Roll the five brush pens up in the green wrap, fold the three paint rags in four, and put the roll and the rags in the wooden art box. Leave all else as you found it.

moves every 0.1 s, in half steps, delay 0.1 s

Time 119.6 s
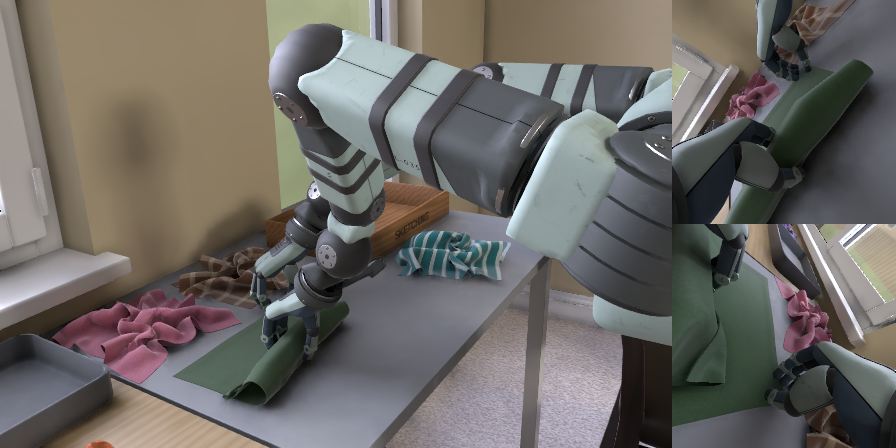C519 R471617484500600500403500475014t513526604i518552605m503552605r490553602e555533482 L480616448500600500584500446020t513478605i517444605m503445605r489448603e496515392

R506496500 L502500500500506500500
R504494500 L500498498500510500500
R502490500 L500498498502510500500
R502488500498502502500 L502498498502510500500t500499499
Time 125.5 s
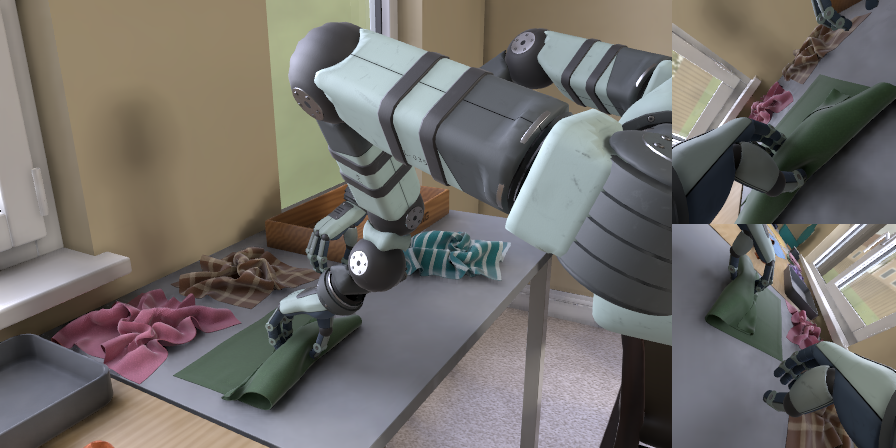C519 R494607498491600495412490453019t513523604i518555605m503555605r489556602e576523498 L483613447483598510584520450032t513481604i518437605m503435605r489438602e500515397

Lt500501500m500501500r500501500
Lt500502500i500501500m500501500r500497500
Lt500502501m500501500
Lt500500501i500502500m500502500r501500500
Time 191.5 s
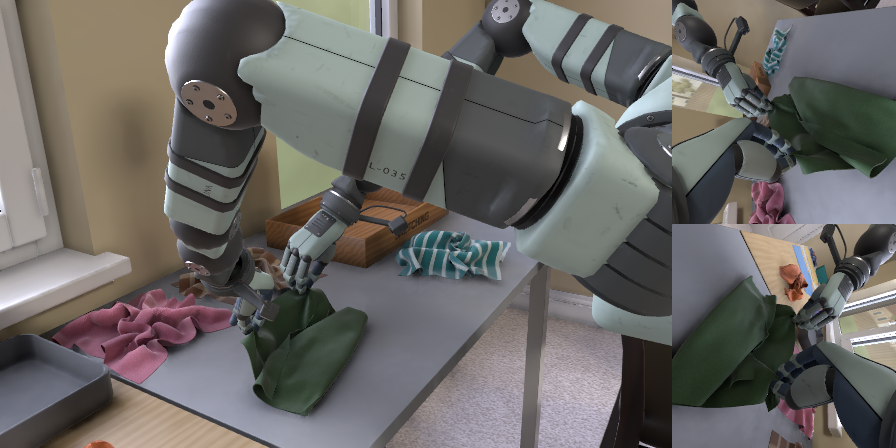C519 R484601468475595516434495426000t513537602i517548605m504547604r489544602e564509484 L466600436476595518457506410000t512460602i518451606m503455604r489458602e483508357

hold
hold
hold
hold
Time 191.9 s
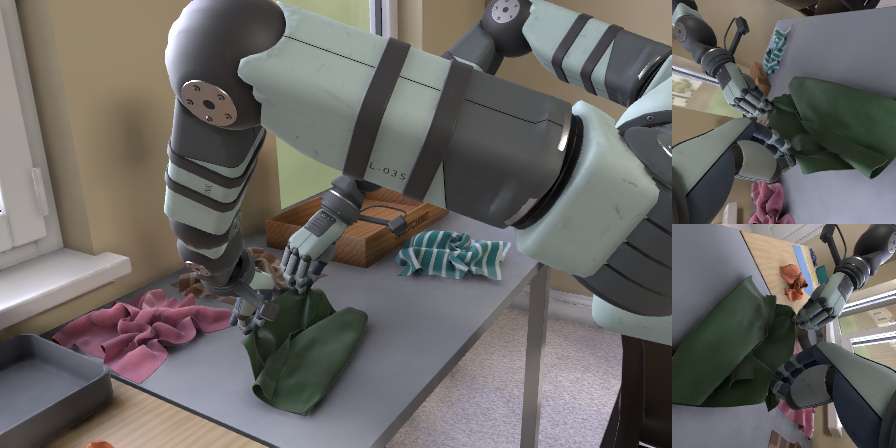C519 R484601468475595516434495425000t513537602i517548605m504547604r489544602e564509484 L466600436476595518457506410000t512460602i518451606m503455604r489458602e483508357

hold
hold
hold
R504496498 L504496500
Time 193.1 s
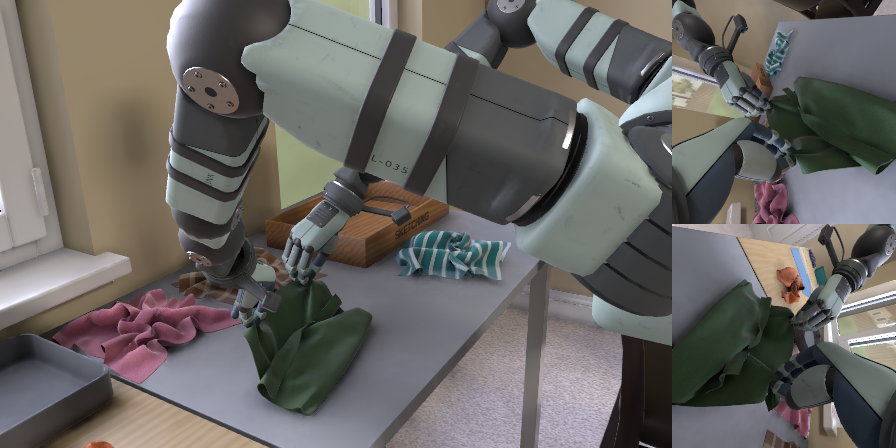C519 R485597467475596515434494426000t513537602i517548605m504547604r489544602e566506484 L466596436476595518457506410000t512460602i518451606m503455604r489458602e484505356

R506484498 L506486498
R506484498 L506486498
R508484496 L506486498
R508484496 L506486496
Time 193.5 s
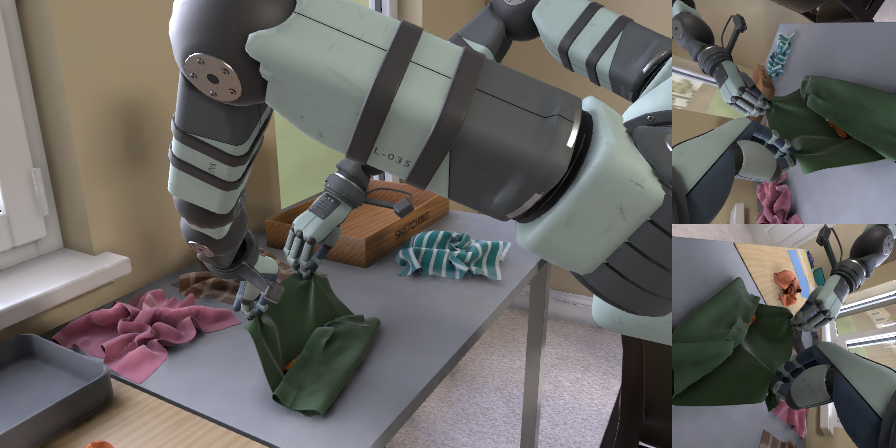C519 R486594467475596515434494426000t513537602i517548605m504547604r489544602e567503484 L467594436476595518457506410000t512460602i518451606m503455604r489458602e485503355

R508484496 L508484496
R508484496 L508484496
R508486498 L508486498
R506488498e508498506 L508486498
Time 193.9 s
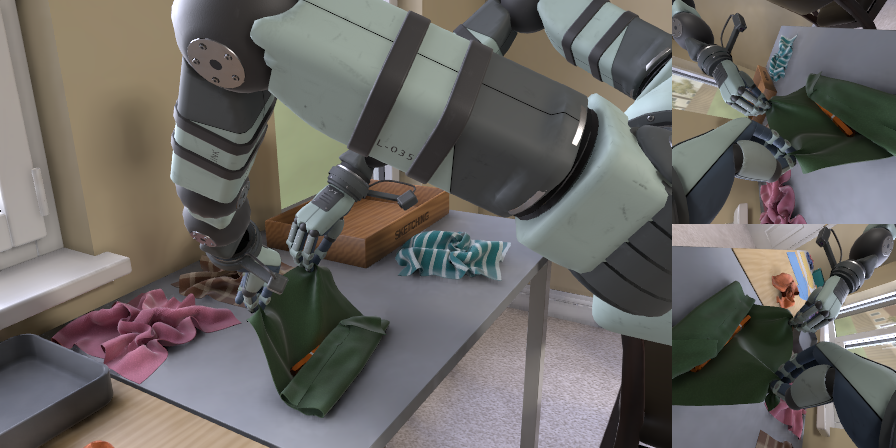C519 R487590466475596515434494425000t513537602i517548605m504547604r489544602e569500484 L469591435476595518457506410000t512460602i518451606m503455604r489458602e486501354

R506488498 L506488498
R506490498 L504490498
R504492498 L504492498
hold
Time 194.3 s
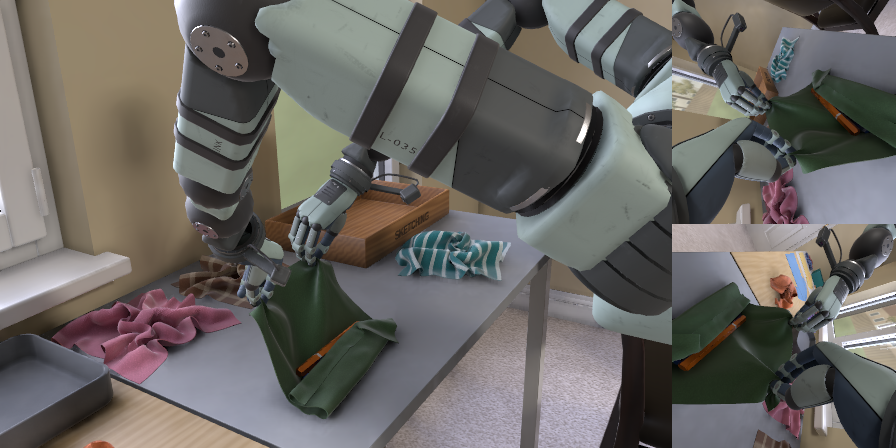C519 R488588465475596515434494425000t513537602i517548605m504547604r489544602e571499484 L470589435476595518457506410000t512460602i518451606m503455604r489458602e487499353

hold
hold
hold
hold
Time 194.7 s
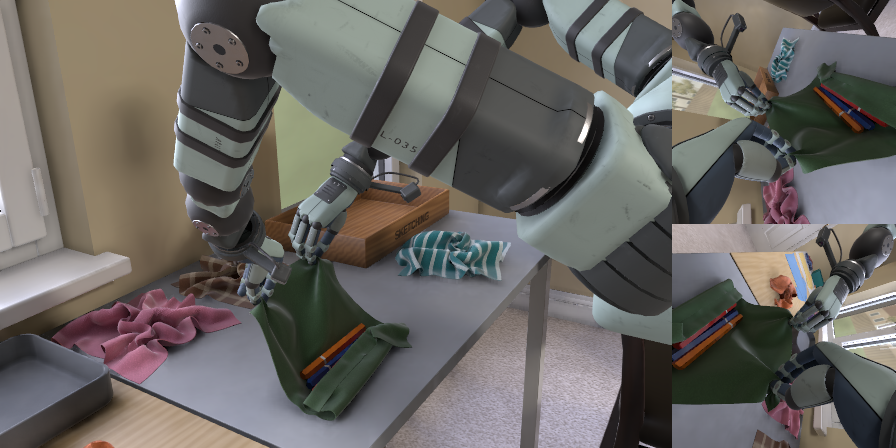C519 R488588465475596515434494425000t513537602i517548605m504547604r489544602e571499484 L470588435476595518457506410000t512460602i518451606m503455604r489458602e487499353

hold
hold
hold
hold
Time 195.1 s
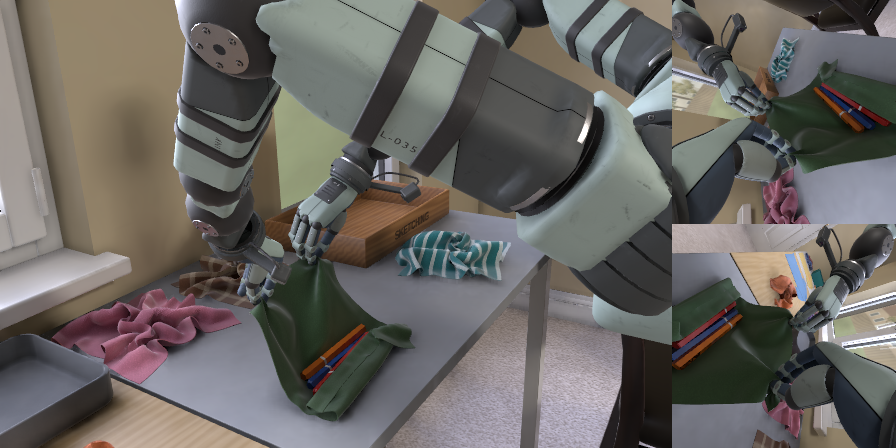C519 R488588465475596515434494425000t513537602i517548605m504547604r489544602e571499484 L470588435476595518457506410000t512460602i518451606m503455604r489458602e487499353

hold
R500502500 L500500500
R496504502 L496504502
R492506506 L490506506
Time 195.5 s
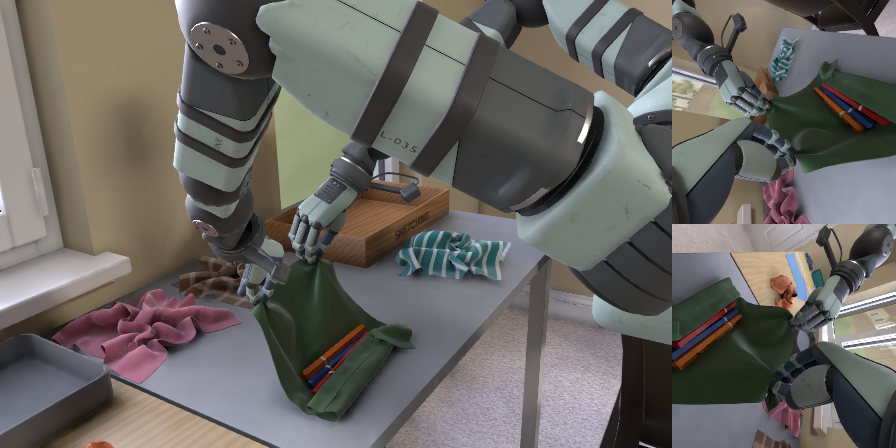C519 R488588465475596515434494425000t513537602i517548605m504547604r489544602e570500484 L469588435476595518457506410000t512460602i518451606m503455604r489458602e487499353

R488508508500500502500 L488508508
R486512508 L488512508
R486514508 L486512508
R486512508 L484512508
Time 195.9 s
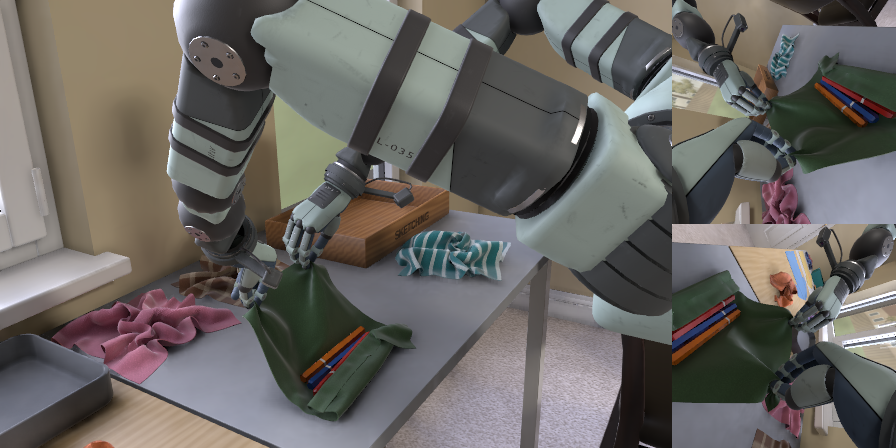C519 R485590467474595515434494425000t513537602i517548605m504547604r489544602e568502484 L467590436476595518457506410000t512460602i518451606m503455604r489458602e486501355

R486514508 L484512508
R486514508 L486514508
R488514506 L486514508
R488514506 L486514508
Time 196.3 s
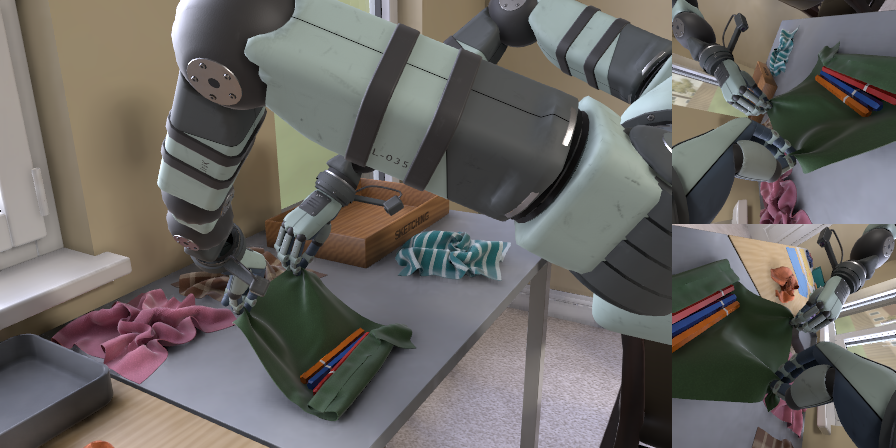C519 R482594469474595515434494426000t513537602i517548605m504547604r489544602e565506484 L463594438476595518457506410000t512460602i518451606m503455604r489458602e484505358

R488514506502502502500 L488514508
R490516506502504502500 L488516506
R490518506500504500500 L488518506
R490518504500506500500 L488520506
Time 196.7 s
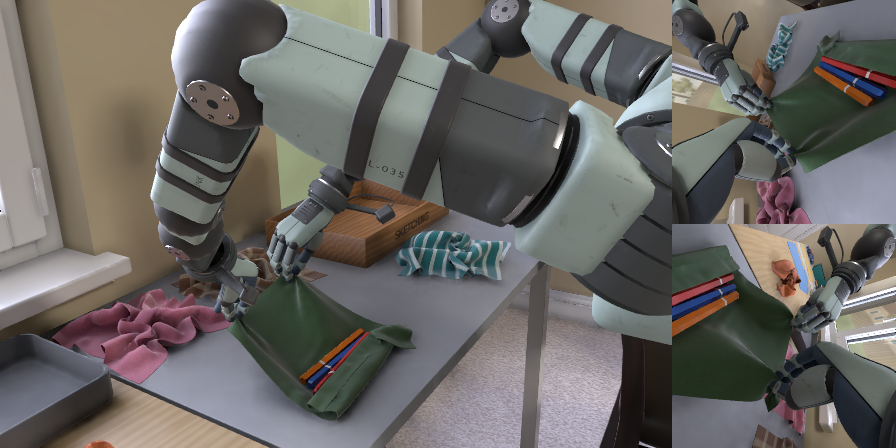C519 R479597471474595516433494426000t513537602i517548605m504547604r489544602e563510484 L460597440476595518457506410000t512460602i518451606m503455604r489458602e483509360

R490518504500506500500 L488518506
R490518506500508500500 L488518504
R490518506500508500500 L490518506
R490516504500508502500 L490518508
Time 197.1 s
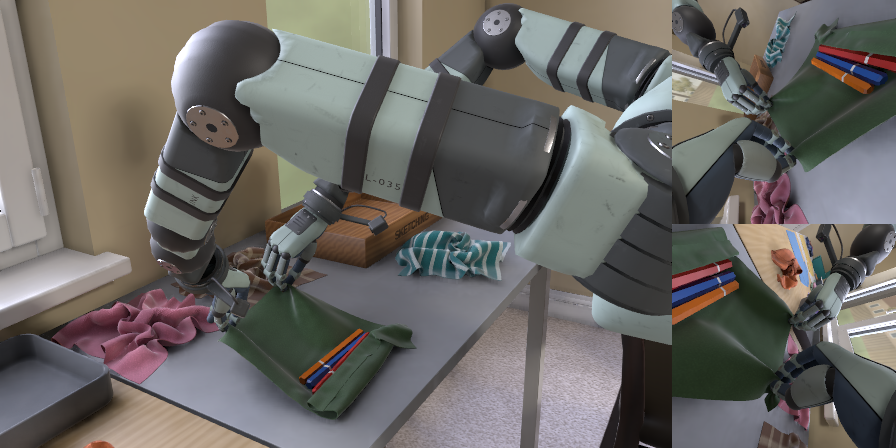C519 R476602472475595517429494430000t513537602i517548605m504547604r489544602e560514483 L456602442476595518457506410000t512460602i518451606m503455604r489458602e482513363

R492516504500508502500 L488516508
R492512506500510500500 L486512508
R490510508500510500500 L488508508
R490508506500508500500 L488506508
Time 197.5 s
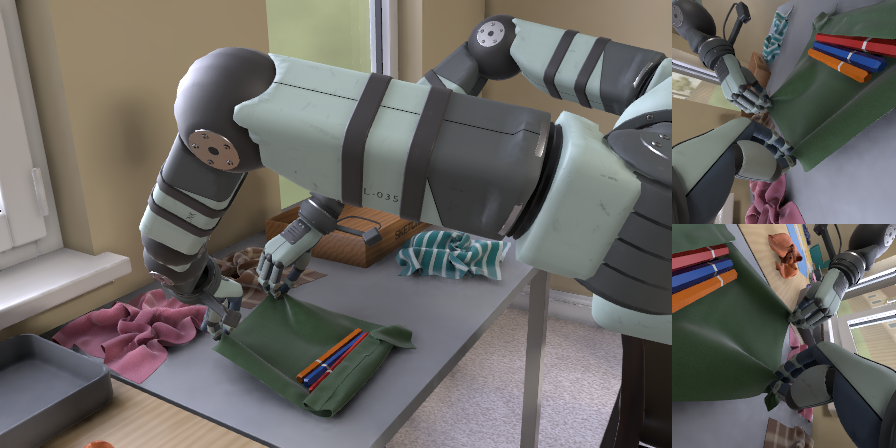C519 R474605473476595518425494435000t513537602i517548605m504547604r489544602e558517482 L453606444476595518457506410000t512460602i518451606m503455604r489458602e481518365

R488506508500508500500 L486506510500498502500
R486504508500510500500 L484506512500496502500
R486504510502510500500 L482506513500496500500
R486504510502510502500 L482504513500494500500
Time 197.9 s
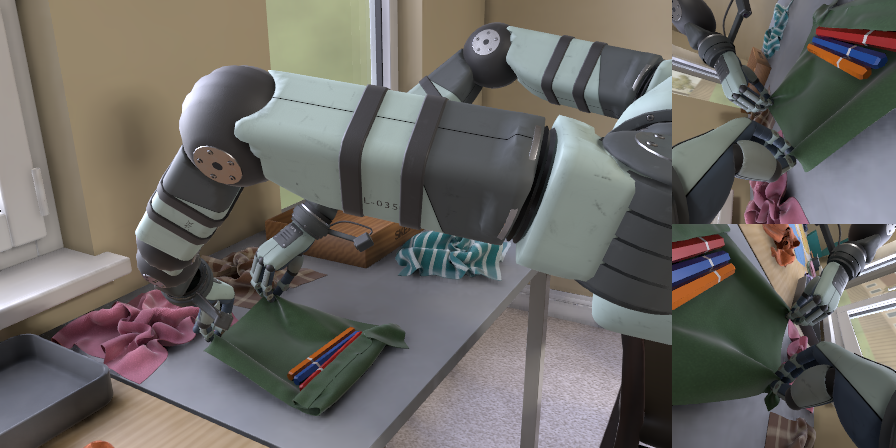C519 R471607475478595520420494440000t513537602i517548605m504547604r489544602e556520481 L450607446475595517459506409000t512460602i518451606m503455604r489458602e481521368

R486504510500512502500 L482504515500492500500
R488504508500512500500 L482502515500494500500
R488502508500510500500 L484502512500494500500
R490500508500508500500 L486502512502494502500
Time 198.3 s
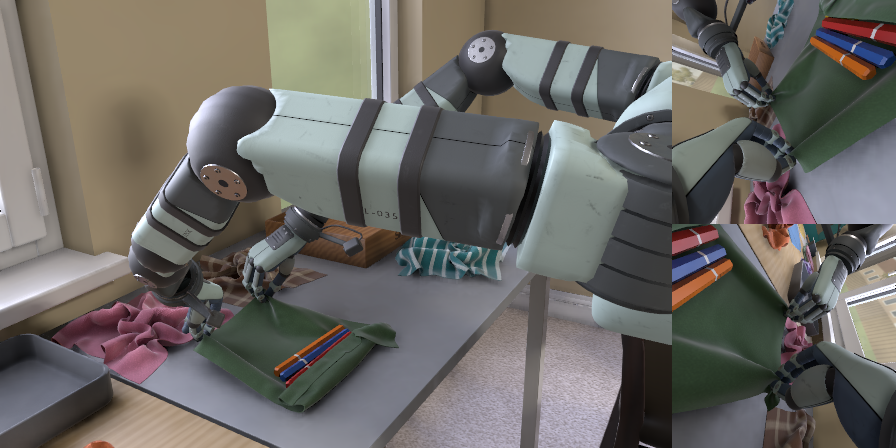C519 R467609478479595522415494447000t513537602i517548605m504547604r489544602e555522480 L445609449475596516463506407000t512460602i518451606m503455604r489458602e482525371

R492500508500508500500 L488502510502494502500
R494500504500506502500 L492500506
R496500502500504502500 L496498504500498500500
L500498502
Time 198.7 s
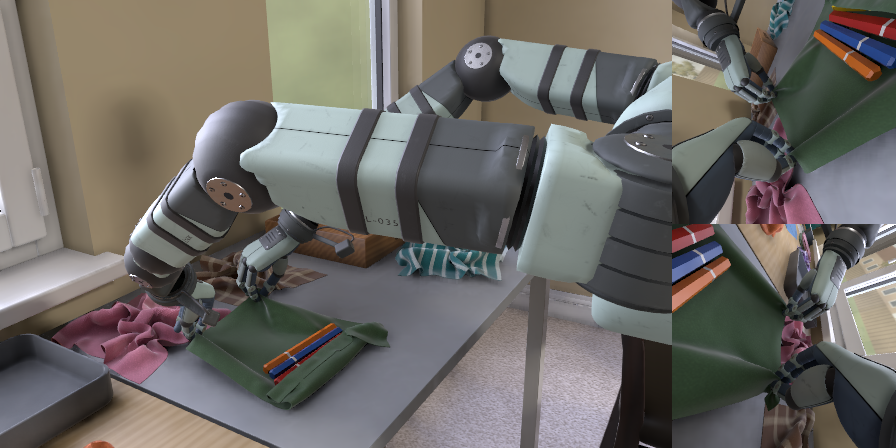C519 R465609479480595523412493452000t513537602i517548605m504547604r489544602e553524479 L442609452474595516466506406000t512460602i518451606m503455604r489458602e482528374

hold
hold
hold
R504496498 L504496498
R504494498500498500500 L504492496
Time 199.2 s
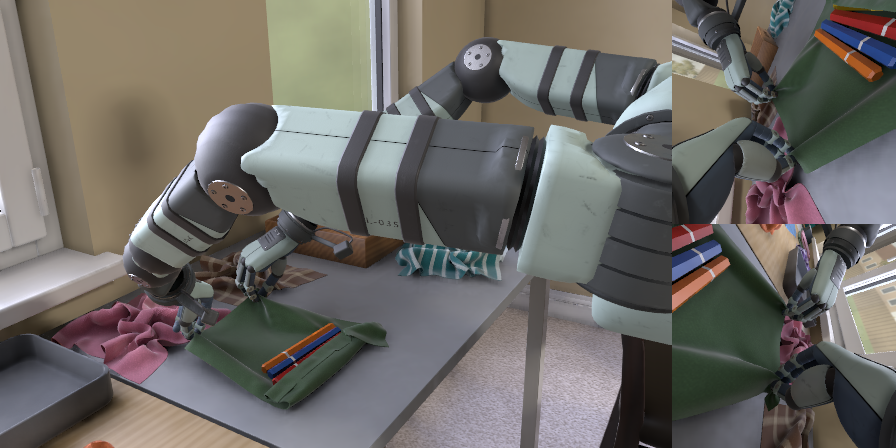C519 R464609479480595523412493453000t513537602i517548605m504547604r489544602e553524479 L442609452474595516467506406000t512460602i518451606m503455604r489458602e482529374

R506490498 L506490496500502500500
R506488498500496500500 L508488496
R508488496500496500500 L508486494500502500500
R508488496500496500500 L508486494500504500500
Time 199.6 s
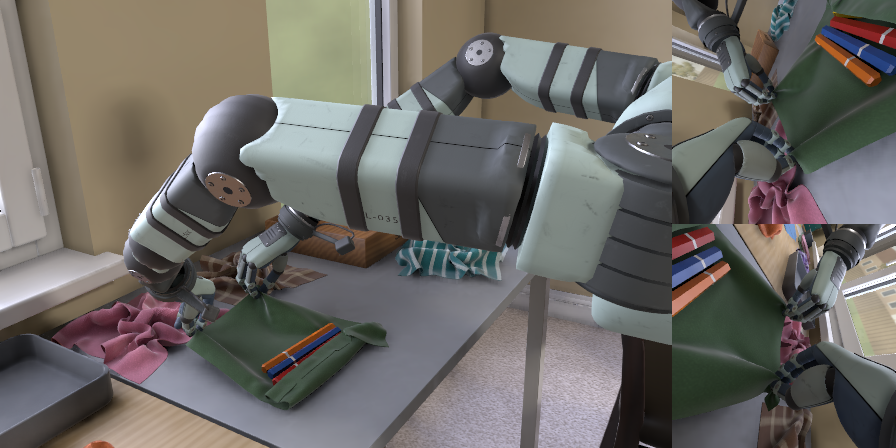C519 R465607479480595523413493450000t513537602i517548605m504547604r489544602e554522479 L443607451474595516465506406000t512460602i518451606m503455604r489458602e482526372

R508484496500494500500 L510486494
R508484496500494500500 L510484494500504500500
R510484496500496500500 L510482494
R510484496500496500500 L512482492500504500500e500490490
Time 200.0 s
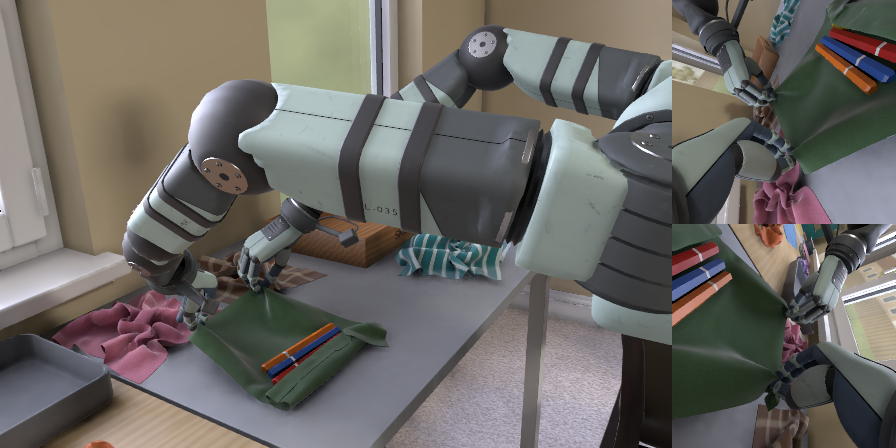C519 R466605478479595522415493447000t513537602i517548605m504547604r489544602e555520479 L444604450475595517463506407000t512460602i518451606m503455604r489458602e482524371

R510482496500494500500 L512480492500504500500e498492490
R510482494500494500500 L512480494500504500500e500492492
R510482494500494500500 L512482494498504500500
R510484494500494500500 L512482494500504500500
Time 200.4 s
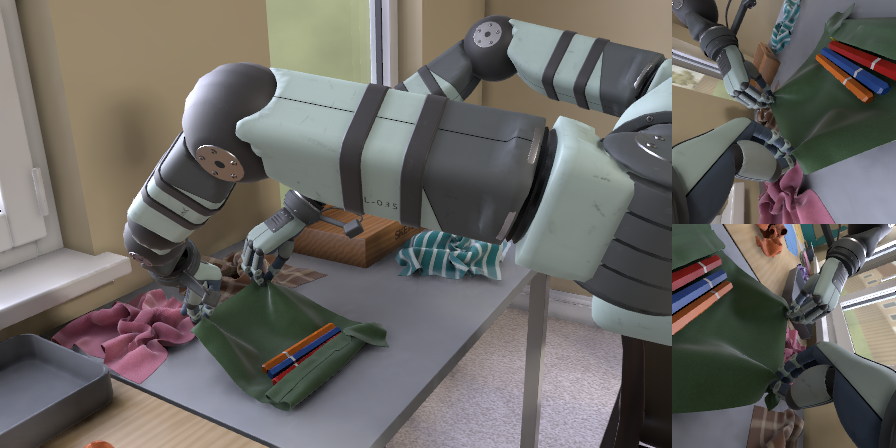C519 R468601477478595521417493444000t513537602i517548605m504547604r489544602e557517480 L446601449475595517460506408000t512460602i518451606m503455604r489458602e482520369

R510482496500494500500 L512482492500504500500
R510482494 L510482492
R510484494500496500500 L510484494500502500500
R510486496500496500500 L510484494500502500500
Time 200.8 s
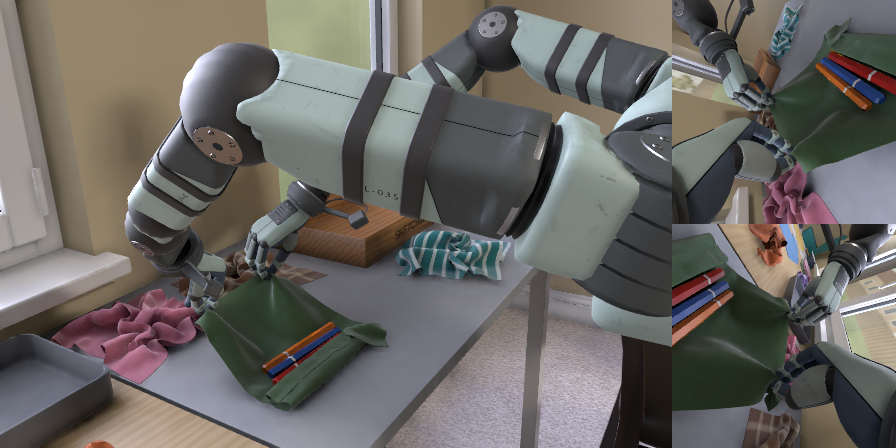C519 R470598476477595520420494441000t513537602i517548605m504547604r489544602e558514481 L448597447476595518458506409000t512460602i518451606m503455604r489458602e482517367

R510486494500494500500i500487495 L512486494500502500500
R510486494500494500500 L510484494500502500500
R510484494500496500500 L510484492500504500500
R512484494500496500500t502516492r500499500 L512484492
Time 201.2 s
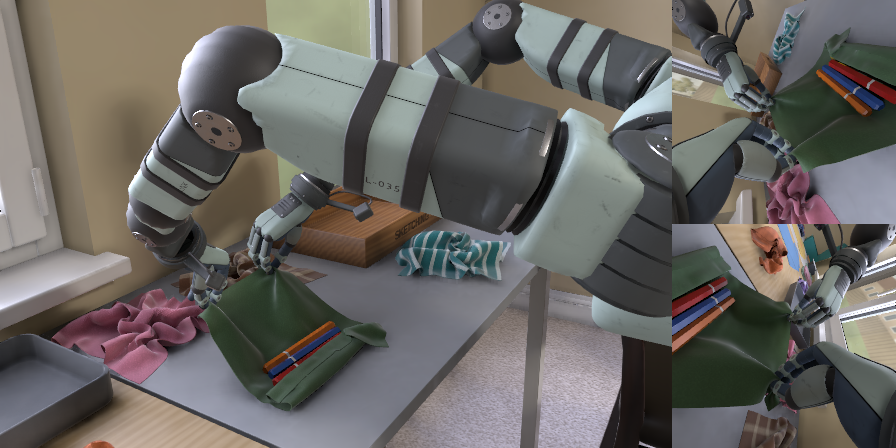C519 R471595475476595520422494438000t513537602i517548605m504547604r489544602e560511481 L450594446476595518457506410000t512460602i518451606m503455604r489458602e483514365

R512484494500494500500 L512484494500502500500
R512484494 L512484494500502500500
R512486494500496500500e508496508 L512484494500502500500
R512486494500496500500 L512484494500502500500
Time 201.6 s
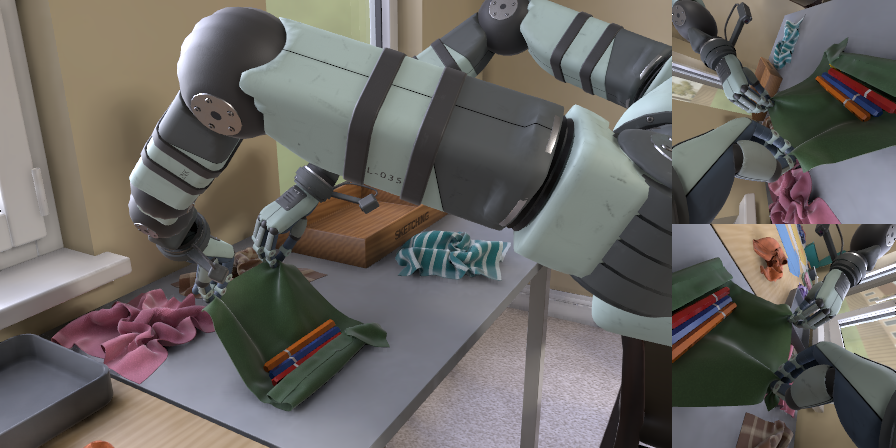C519 R473592474476595519424494435000t513537602i517548605m504547604r489543602e561508481 L452591445476595519455506411000t512460602i518451606m503455604r489458602e483510363

R512486494500496500500 L512486492500502500500
R512484492500496500500 L512486492
R512484492 L510484494
R512486494 L512484494500502500500
